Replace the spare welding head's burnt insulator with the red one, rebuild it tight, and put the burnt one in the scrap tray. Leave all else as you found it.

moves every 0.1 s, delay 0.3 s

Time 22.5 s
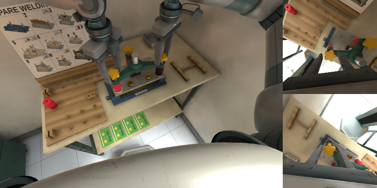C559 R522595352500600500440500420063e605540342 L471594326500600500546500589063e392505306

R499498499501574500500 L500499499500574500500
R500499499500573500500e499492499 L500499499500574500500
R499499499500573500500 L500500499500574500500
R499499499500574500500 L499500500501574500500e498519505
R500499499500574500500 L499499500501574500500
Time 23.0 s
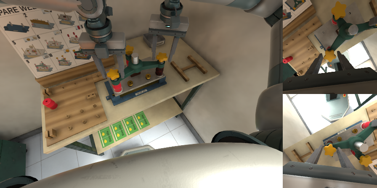C559 R522595352500600500404500527063e606537341 L471595326500600500600500491063e389514308

R500499499500574500500e498491499 L499499499501574500500
R500499499500574500500 L500499499500574501500
R499499499500574500500 L500500499500574501500e500516505
R499499499500574500500 L500500499500573500500
R499499499500574500500e498491499 L499499499500573500500
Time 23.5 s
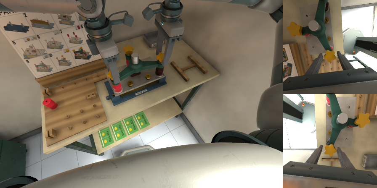C559 R522595352500600500478500598063e606533340 L471594327501600500538500407063e388522310

R499499499500574500500 L499499499500574500500
R500498499500573500500 L499499499501574500500e500514503
R500499499500573500500 L500499499501574500500
R500499499500574500500e497490499 L500499499501574500500
R500499499500574500500 L500500499500574500500
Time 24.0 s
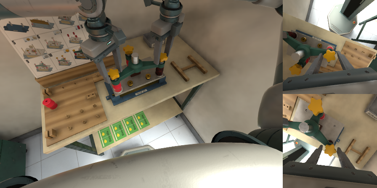C559 R522594352500600500577500564063e606529339 L471594327500600500436500423063e388528312

R499499499500574500500 L499500499500574500500
R499499499500574500500e498490498 L499500499500573500500e501514503
R499499499500574500500 L499499500500573500500
R500499499500571500500 L500499499500571500500
R500499499500552500500 L500499499500552500500
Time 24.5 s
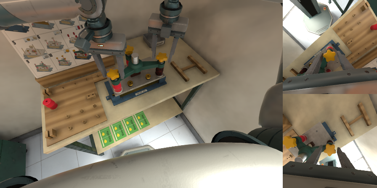C559 R522595352500600500593500462063e606525339 L471595327500600500402500521063e388535313

L500499499501529500500
R500499499500510500500
hold
L499499499500500500500
hold
